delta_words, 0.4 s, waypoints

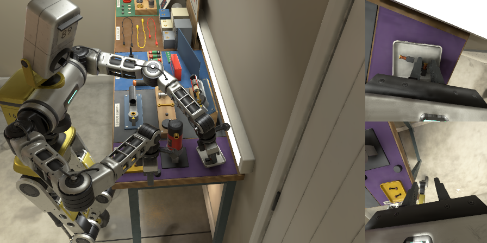R -69 1027 812, 0 100 0, 13 0 -99, 41. L 176 1126 998, 27 96 6, 22 0 -97, 21. Base. Camera 1144, 3 68 73, 100 -4 0

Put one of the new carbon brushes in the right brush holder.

L up 6 close 21 B500500500
